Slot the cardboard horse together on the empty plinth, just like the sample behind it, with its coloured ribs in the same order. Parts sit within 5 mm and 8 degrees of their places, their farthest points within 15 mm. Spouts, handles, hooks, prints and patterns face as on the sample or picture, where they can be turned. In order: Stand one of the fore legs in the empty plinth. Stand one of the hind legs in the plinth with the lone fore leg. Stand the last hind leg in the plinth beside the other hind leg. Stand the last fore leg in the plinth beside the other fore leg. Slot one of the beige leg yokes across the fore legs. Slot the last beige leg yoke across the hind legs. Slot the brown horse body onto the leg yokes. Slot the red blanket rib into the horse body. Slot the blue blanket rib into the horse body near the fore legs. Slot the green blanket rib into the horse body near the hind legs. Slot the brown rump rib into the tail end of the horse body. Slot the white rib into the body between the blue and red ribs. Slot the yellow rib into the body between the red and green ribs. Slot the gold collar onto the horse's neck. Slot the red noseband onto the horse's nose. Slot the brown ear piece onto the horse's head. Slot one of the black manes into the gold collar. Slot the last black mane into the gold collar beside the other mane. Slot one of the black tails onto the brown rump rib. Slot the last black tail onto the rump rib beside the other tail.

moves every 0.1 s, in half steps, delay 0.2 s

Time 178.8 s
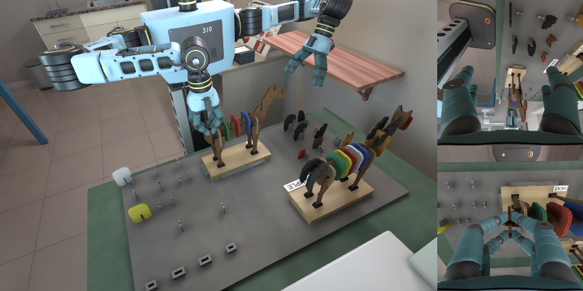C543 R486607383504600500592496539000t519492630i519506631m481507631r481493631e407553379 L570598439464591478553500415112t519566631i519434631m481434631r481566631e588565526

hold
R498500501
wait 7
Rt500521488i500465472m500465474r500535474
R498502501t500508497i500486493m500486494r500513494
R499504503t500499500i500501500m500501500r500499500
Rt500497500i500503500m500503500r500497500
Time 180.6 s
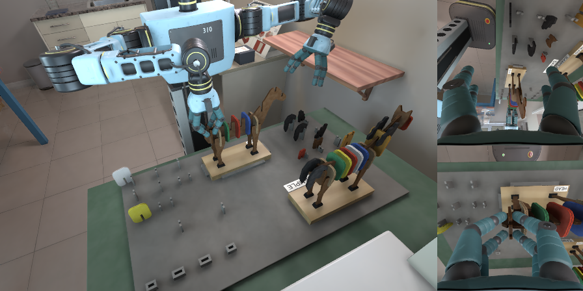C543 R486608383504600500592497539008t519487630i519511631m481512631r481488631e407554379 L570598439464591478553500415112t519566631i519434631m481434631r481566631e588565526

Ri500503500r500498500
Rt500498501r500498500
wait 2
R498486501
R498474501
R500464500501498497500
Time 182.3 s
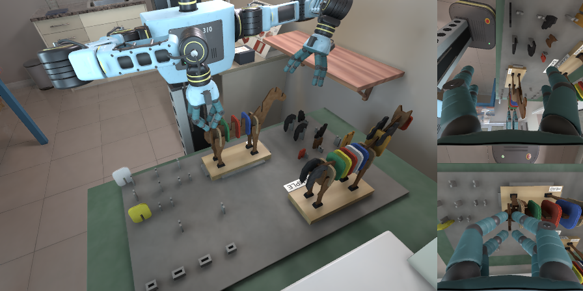C543 R486602383504600502591495540004t519489631i519510631m481510631r481490631e407552380 L570598439464591478553500415112t519566631i519434631m481434631r481566631e588565526

Rt500504500i500496500m500496500r500504500
Rt500504499i500493497m500493497r500507497
Rt500514493i500478487m500477487r500523487
Rt500510496i500484492m500483492r500517492
Rt500503499i500494498m500494498r500506498
Rt500502499i500495498m500495498r500505498
Rt500502499i500495498
Rm500495497r500505497
R498504501
R498508501i500495497
R496514501t500502499
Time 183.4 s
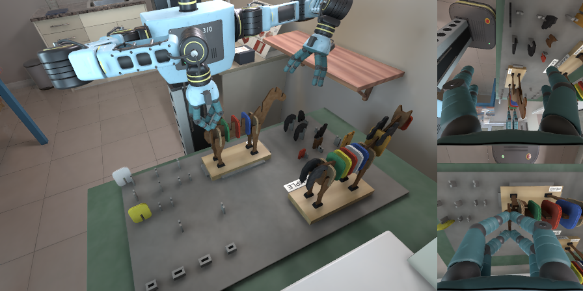C543 R486602383504600502591495540000t519493631i519506631m481506632r481494631e407552380 L570598439464591478553500415112t519566631i519434631m481434631r481566631e588565526

R496514501498500501500r500505498
R496514501499500503500i500496498m500495498
R498516501t500507496i500488494m500488494r500512494
R498518501499500503500t500505497i500492496m500491496r500509496
R497518499499500503500t500505498
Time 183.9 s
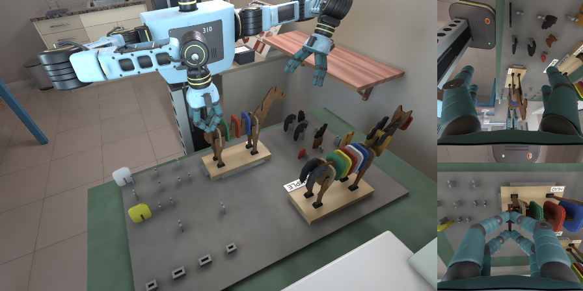C543 R486604383504600501591496540000t519493631i519506631m481506631r481494631e407553380 L570598439464591478553500415112t519566631i519434631m481434631r481566631e588565526

Ri500492497
hold
R498512501m500491496
Rt500506498i500491496m500490496r500510496
hold
hold
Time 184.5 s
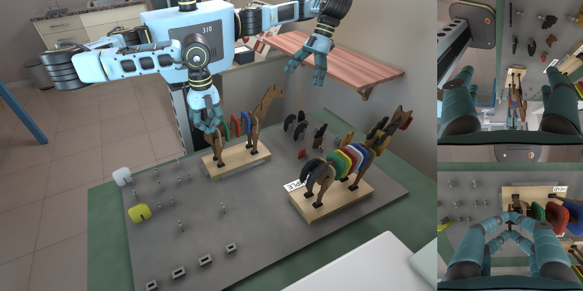C543 R486605383503600500592497540000t519493630i519505631m481506631r481494631e408553379 L570598439464591478553500415112t519566631i519434631m481434631r481566631e588565526

R498496501
R494482500500502500500i500491496
R473476496500512500500t500501499i500496498m500496498r500504498
R447478494500526500500t500494500i500506500m500505499r500495499
R423492492500538500500t500489500i500512500m500511500r500489500e430496519
R408512489501544502500m500511500r500489500
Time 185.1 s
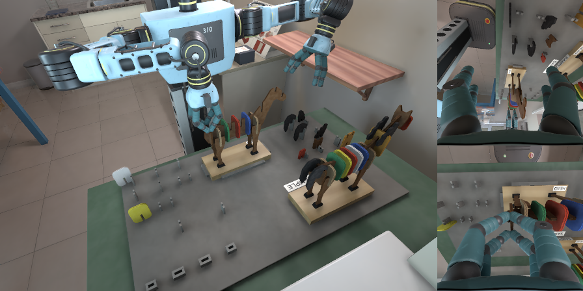C543 R485603382502600501593498538000t519493631i519506631m481506631r481494631e407553380 L570598439464591478553500415112t519566631i519434631m481434631r481566631e588565526

R403526486501548502500i500509501
R401532487501550502500
R401534487501550502500m500502500
R401534487501550502500i500501500
R401536487501550502500
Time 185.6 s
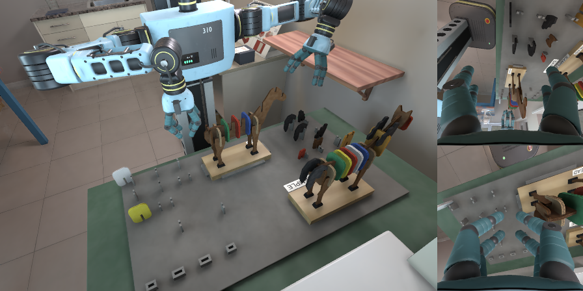C543 R467606379502600500600498508019t519483631i519517631m481517631r481483631e392554384 L570598439464591478553500415112t519566631i519434631m481434631r481566631e588565526

R401536487501550502500
R401536487501550502500
R401534487501550502500
R401536487501550502500
R401536487501550502500
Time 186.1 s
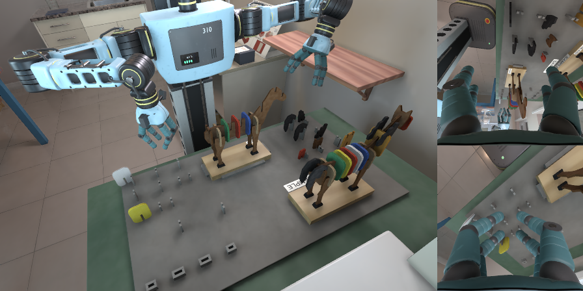C543 R448613376502600500597498474019t519483631i519518631m481518631r481482631e375560394 L570598439464591478553500415112t519566631i519434631m481434631r481566631e588565526

R401534487499548503500
R401534487499550503500
R401534487499550503500
R401534487501550502500
R403536488501548502500
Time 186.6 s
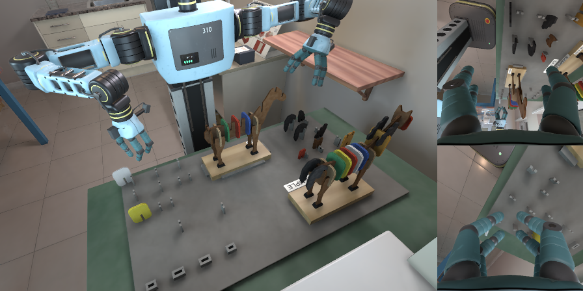C543 R429620373501600499583499444019t519483631i519518631m481518631r481482631e362564408 L570598439464591478553500415112t519566631i519434631m481434631r481566631e588565526

R410538488501546502500
R430538492501534502500
R454536494501524502500
R476526498
hold
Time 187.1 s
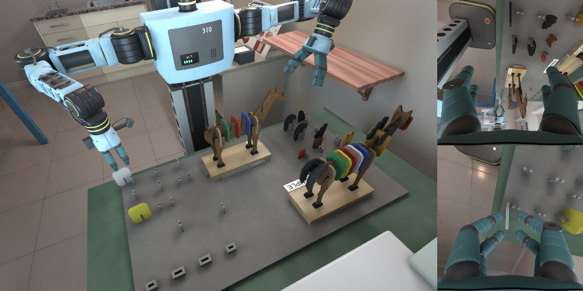C543 R412627370500600500563500422019t519483631i519518631m481518631r481482631e355566421 L570597439464591478553500415112t519566631i519434631m481434631r481566631e588565525

R496504501498502501500
hold
hold
R499500503
hold
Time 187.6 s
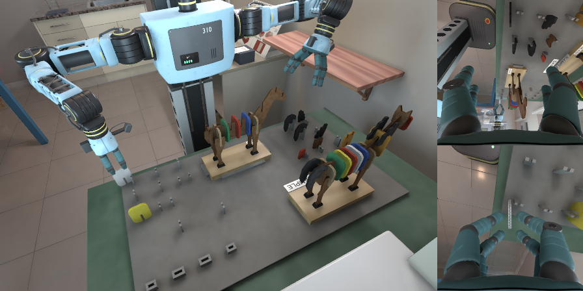C543 R410630370500600500560500420019t519483631i519518631m481518631r481482631e355566422 L570598439464591478553500415112t519566631i519434631m481434631r481566631e588565525

R499508503
R499516503
R499526503
R499530503501500497500
R501528502
R499522503
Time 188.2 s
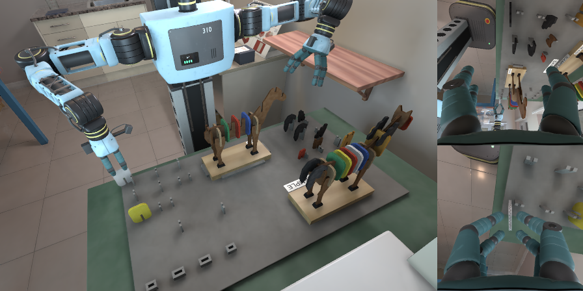C543 R410632370500600500560500420019t519483631i519518631m481518631r481482631e355566422 L570598439464591478553500415112t519566631i519434631m481434631r481566631e588565525

hold
hold
hold
Rt500504500i500495500m500495500r500504500
hold
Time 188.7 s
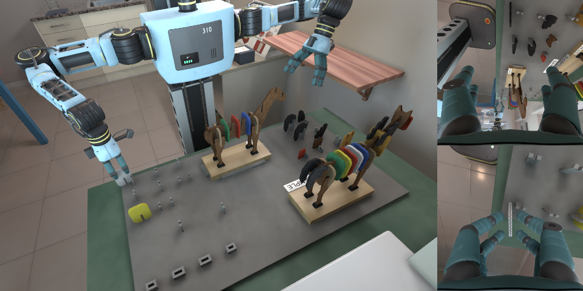C543 R410636370501600500560500420019t519483631i519518631m481518631r481482631e355566422 L570598439464591478553500415112t519566631i519434631m481434631r481566631e588565525

Ri500495500m500495500r500504500
R501498502t500504500i500495500m500495500r500504500
Rt500504500i500495500m500495500r500504500
Rt500504500i500495500m500495500r500504500
Rt500504500i500495500m500495500r500504500
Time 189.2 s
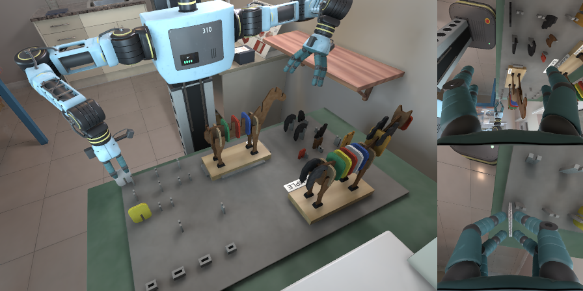C543 R410636370501600500560500420009t519487631i519512631m481512631r481487631e355566422 L570598439464591478553500415112t519566631i519434631m481434631r481566631e588565525

Rt500504500i500495500m500495500r500504500
Rt500505498i500491496m500491496r500508497
Rt500517491i500473484m500474484r500526485
Rt500527482i500460467m500461468r500539469
Rt500529479i500458462m500459463r500542463
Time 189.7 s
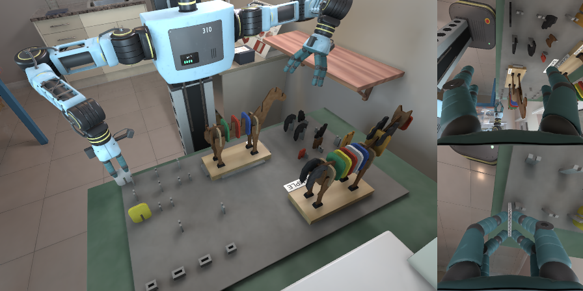C543 R410636370501600500560500420001t519491631i519508632m481508631r481490631e355566422 L570598439464591478553500415112t519566631i519434631m481434631r481566631e588565525

Rr500541464
hold
Rt500527481
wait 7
R501500502
hold
hold
hold
R501484502
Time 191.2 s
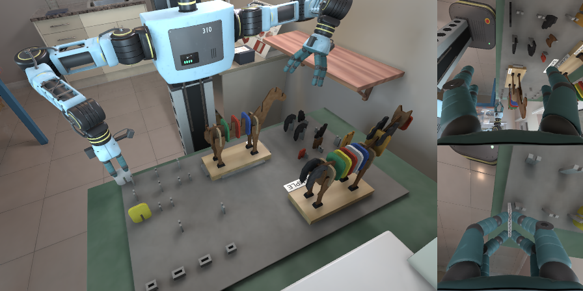C543 R410636370501600500560500420000t519493629i519507631m481506630r481492630e355566422 L570598439464591478553500415112t519566631i519434631m481434631r481566631e588565525

R501466502e500506506
R499438503
R499418503
R499402503
R505394503500498500500
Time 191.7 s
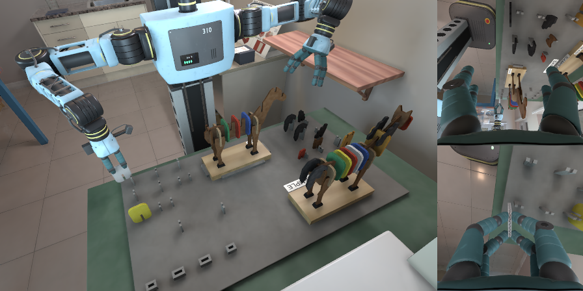C543 R410630370501600500560500420000t519493629i519507631m481506630r481492630e355567422 L570598439464591478553500415112t519566631i519434631m481434631r481566631e588565525

R518392504500492500500
R539396510500484500500
R567408518500472500500
R594424523498462501500
R615440527497456499500e547470415
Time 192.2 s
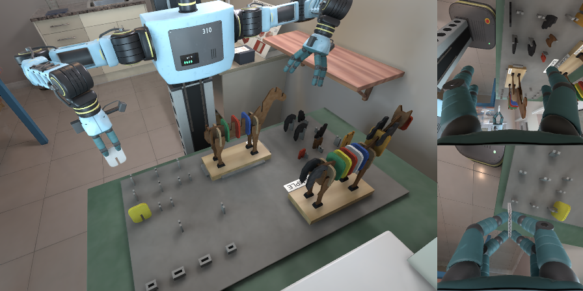C543 R414610371501600500563499423000t519493629i519507631m481506630r481492630e355566421 L570598439464591478553500415112t519566631i519434631m481434631r481566631e588565525

R623450528499452498500e557462411
R628456531499450496500
R628460531499448496500
R628460531499448496500
R629460533499448496500
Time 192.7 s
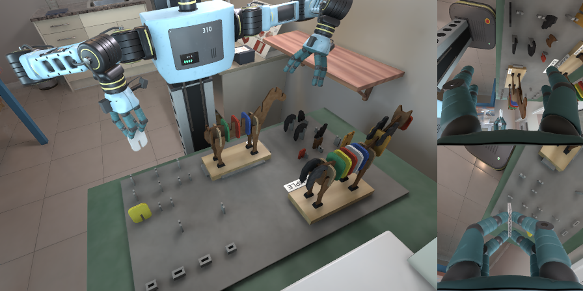C543 R436599376502600499583498445000t519493629i519507631m481506630r481492630e364561406 L570598439464591478553500415112t519566631i519434631m481434631r481566631e588565525

R629460533499448496500
R631460532499448496500e608454432
R630460530501450496500e616452442
R630460530501450496500
R630460530501450496500
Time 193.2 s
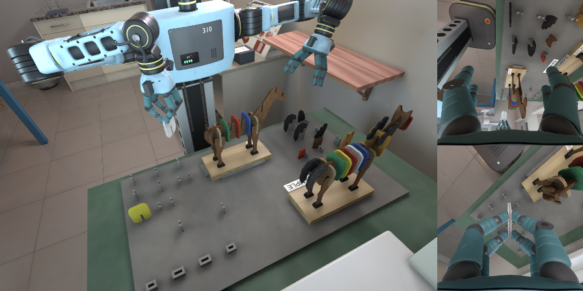C543 R461591382503600499597497476000t519493629i519507631m481506630r481492630e382552390 L570598439464591478553500415112t519566631i519434631m481434631r481566631e588565526

R629460533500448494500
R628460531500448494500
R628460531500448494500
R630464530500448494500e630476497
R626476529501450496500t500527482i500459462e624482505
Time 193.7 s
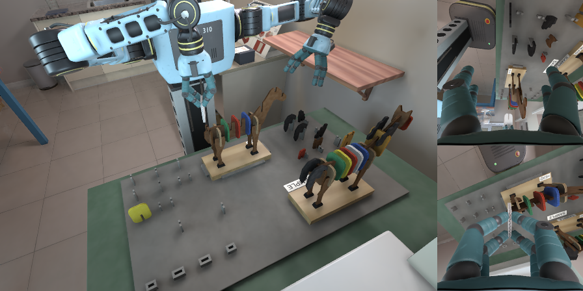C543 R486583387505600501599495510000t519493629i519507631m481506630r481492630e406545382 L570598439464591478553500415112t519566631i519434631m481434631r481566631e588565526

R608506527501458496500
R583536521501466496500
R551552513
R525552506
R509538503
